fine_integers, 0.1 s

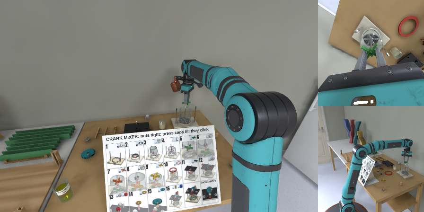R 790 132 979, 0 0 -100, -88 47 0, 26. Base. Camera -67 252 1393, 88 6 -47, 7 -100 -1
78998,13159,97920,16146,-26900,-36,2586,0,0,0

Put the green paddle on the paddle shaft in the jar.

79137,13265,95840,16146,-26901,-41,1776,4,-13,-1
